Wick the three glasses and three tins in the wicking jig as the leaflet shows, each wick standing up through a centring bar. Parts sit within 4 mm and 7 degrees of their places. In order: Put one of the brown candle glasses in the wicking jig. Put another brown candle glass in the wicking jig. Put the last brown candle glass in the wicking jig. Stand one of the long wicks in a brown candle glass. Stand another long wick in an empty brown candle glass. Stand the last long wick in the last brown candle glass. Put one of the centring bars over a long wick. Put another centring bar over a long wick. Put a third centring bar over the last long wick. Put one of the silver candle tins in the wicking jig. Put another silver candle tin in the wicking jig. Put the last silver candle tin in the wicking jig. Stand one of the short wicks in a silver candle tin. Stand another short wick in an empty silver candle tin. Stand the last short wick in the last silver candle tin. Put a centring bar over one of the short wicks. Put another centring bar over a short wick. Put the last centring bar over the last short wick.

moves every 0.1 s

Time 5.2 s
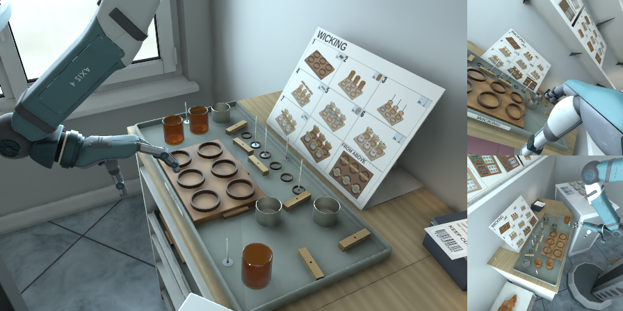C536 R461620404546588512588453511096t515488623i521606624m504606625e474524402

Rt500501500i500499500m500499500
R506500496500502502500t500512501i500488501m500488500
R516500490499505504500t500512501i500486501
R529502483498507507500t500514501i500487500m500488500
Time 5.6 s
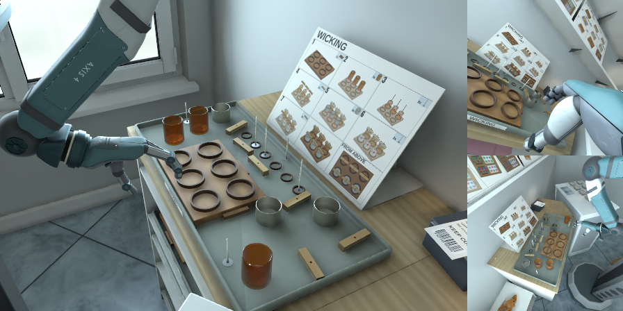C536 R466620402543590509590456507080t515499624i521593625m504595625e475520400

R538503477498509509500t500502500i500499500m500499500
R544504473498510511500t500511501i500494501m500496500
R546506471498509512500t500504500i500497500m500495500
R546507471499508512500m500495500
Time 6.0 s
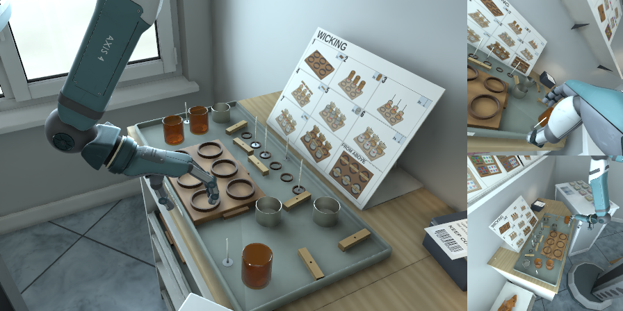C536 R482622392531595502595469497067t515507625i521587626m504591625e477502388

R546507470499507512500t500503500i500499500
R545508470499506512500t501516499i500490500m500494500
R544509471500505512500t500504500i500496500m500498500
R540508474500505510500t500494500i500503500m500501500
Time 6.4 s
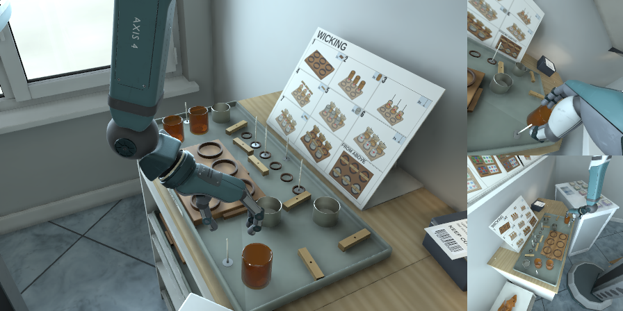C536 R503627379512599499598488487054t516515625i521582626m504586625e476491379

R533507477500503509500m500502500
R525505482500502507500
R517504487500502504500
R509502493500501502500
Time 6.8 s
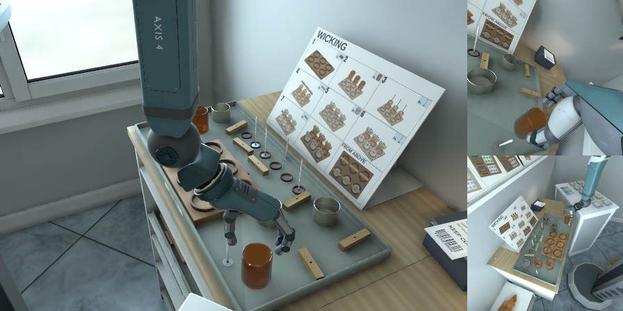C536 R512629372504600500599496484065t515507625i521587626m504587625e475490375

hold
R501500499
hold
hold
R500501500
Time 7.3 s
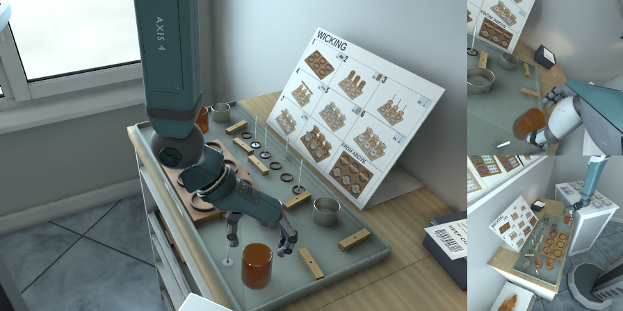C536 R513629372503600499599497484066t515506625i521587626m504587625e475490374

R499511500
R500521499
R500522499
R500516499
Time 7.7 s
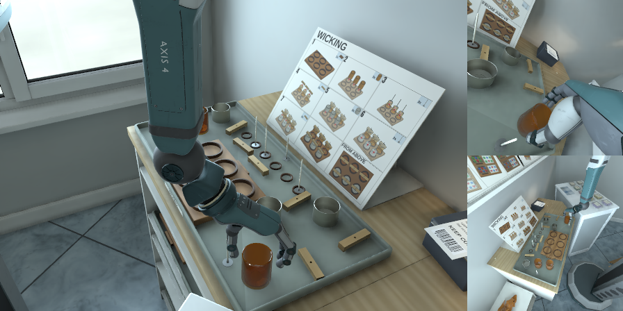C536 R513637371503600499599497484066t515506625i521587626m504587625e476496374

R500508500
hold
R500500500
hold
Rt500503500i500497500m500495500
hold
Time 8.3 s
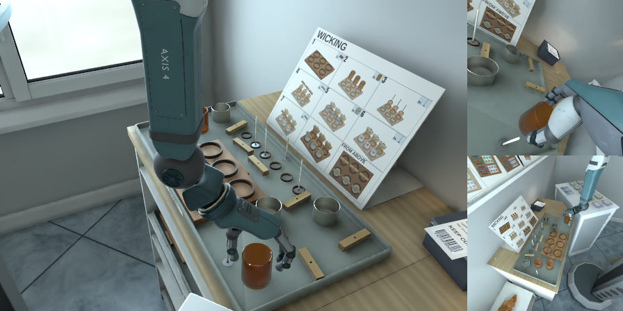C536 R513638371503600499599497484064t515507625i521586626m504586625e476499374

Ri500497500m500495500
Rt500503500i500497500m500495500
Ri500496500m500495500
Rt500503500m500495500
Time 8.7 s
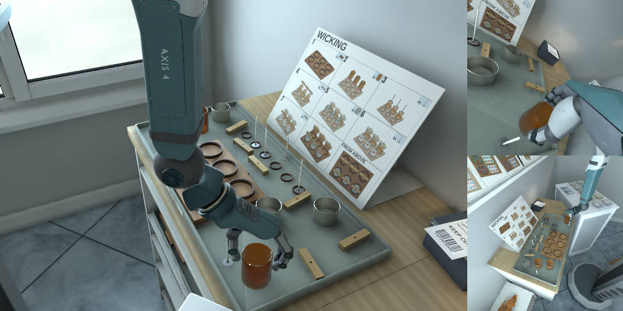C536 R513638371503600499599497484056t515510625i521583626m504580626e476499374

Rt500503500i500496500m500495500
Rt500504500i500495500m500495500
Rt500499500i500494500m500500499
Ri500494499
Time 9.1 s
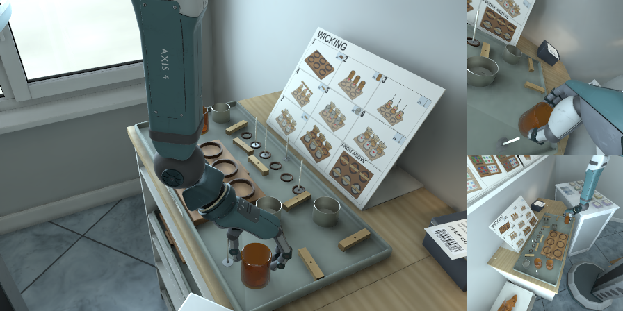C536 R513638371503600499599497484050t516511625i521577626m504576626e476499374

Rt500502499i500498499m500498499
Rt500509499i500497499m500496500
Rt500514498i500494499m500495499
R500500500i500493499
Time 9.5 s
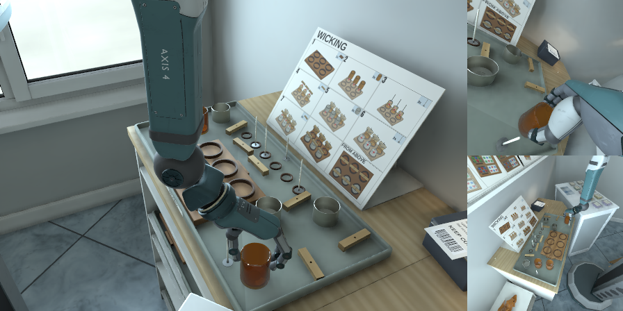C536 R512638371503600499599497484048t515512624i521576625m504575625e476499374

R500498501t501513499i500492499m500494499
R500487502
R499475507500499500500
R497470521500495500500
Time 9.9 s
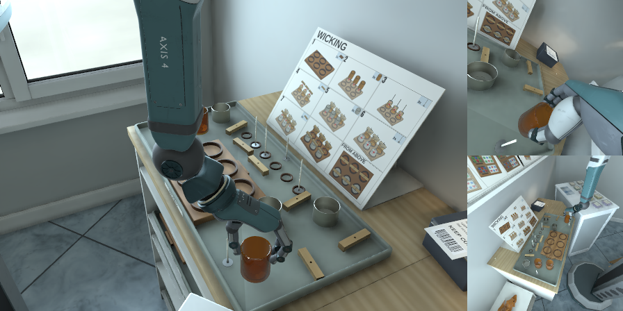C536 R512633373503600500599497484047t516512624i522575625m504575625e476494375

R496471537500491500500
R495478548500489500500
R494487554500487500500
R493495556500487501500
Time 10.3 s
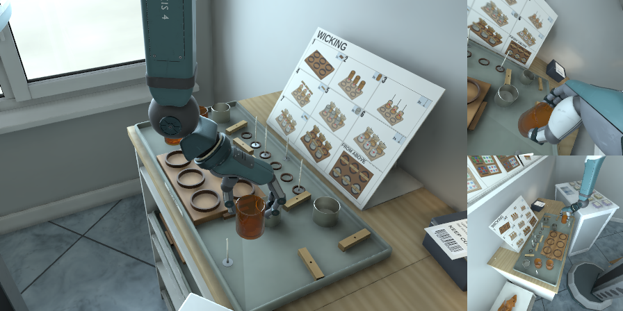C536 R510624391504600499600496500047t516512624i522575625m504575625e475484387

R494498557501487500500
R493501558501487500500
R493503557500486500500
R494506551500488500500
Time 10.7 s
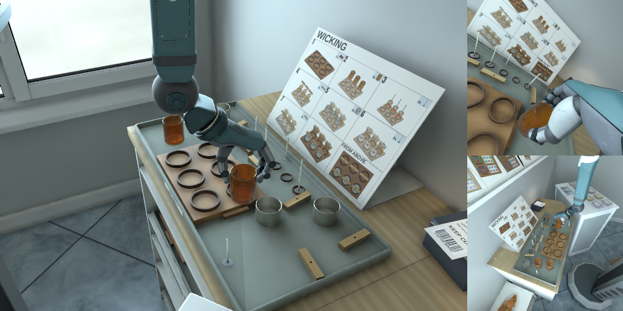C536 R508624411504600500599496517047t516512624i522575625m504575625e474484404

R495508543501490500500
R495511531501493500500
R497511519500496500500
R499507509
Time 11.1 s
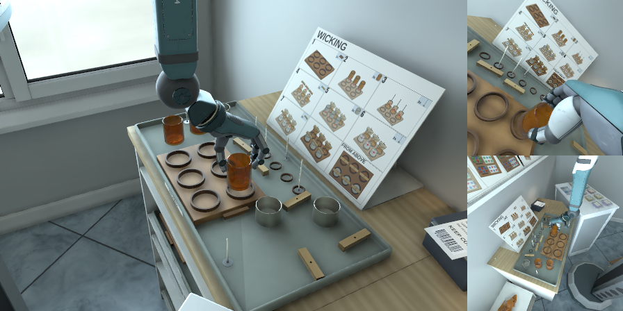C536 R506628427503600501595497530047t516512624i522575625m504575625e472489413

hold
R499500501
R499499501500500500500
hold
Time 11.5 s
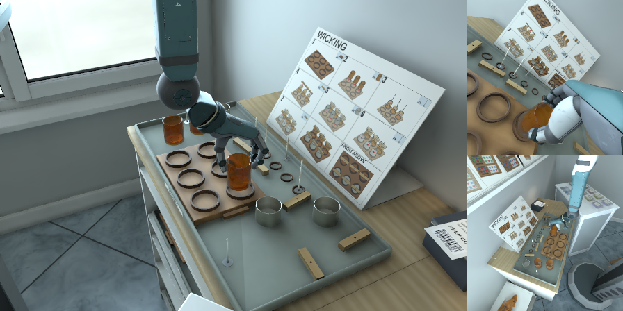C536 R506629428503600501595497530047t516512624i522575625m504575625e472489414

hold
hold
R501504500498497500500
R503508501496494499500
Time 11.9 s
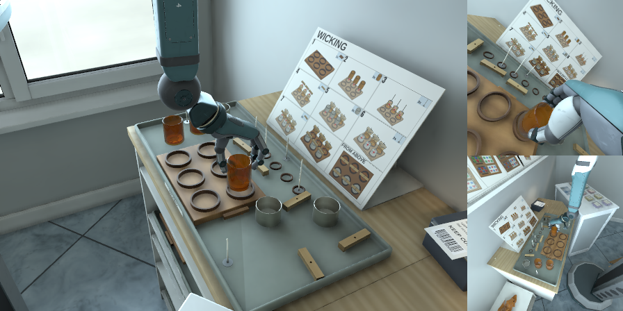C536 R506630428503600499594497533047t516512624i522575625m504575625e472490414

R502509501496495499500
R501508501498497500500
R500508500
R500507500
